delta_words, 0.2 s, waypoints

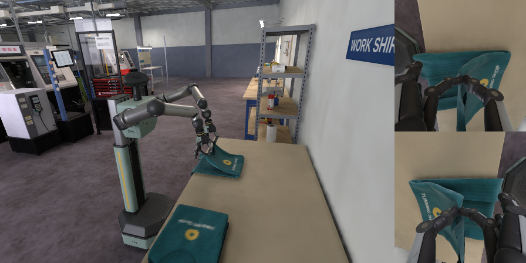R 42 680 1301, 23 97 -5, -94 24 24, 0, tips 0 -12 143, 23 78 145, 0 4 141, -23 78 145. L 105 683 1510, 21 97 -8, 92 -23 -33, 0, tips 0 12 144, 23 -78 145, 0 -1 141, -23 -86 142. Base. Camera 822, -1 36 93, 100 3 0

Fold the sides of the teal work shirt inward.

R left 16 down 10 away 4 tipnear 1 ccw 3 tipright 6t500527485i500500500m500469479r500500500 L left 18 down 11 away 5 tipnear 2 cw 3 tipright 5t500471483i500500499m500530479
